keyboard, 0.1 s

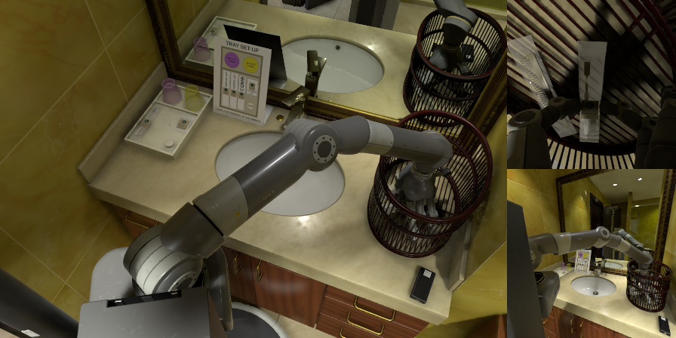R 427 1164 664, 1 100 -3, 21 -3 -98, 27, tips 0 -27 158, 30 119 162, 0 23 159, -30 119 162. Base. Camera 1184, -4 82 57, 100 5 0

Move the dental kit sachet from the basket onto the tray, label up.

> r1 x3 thumb 0 1 -1 index 0 -2 2 ring 0 -4 2
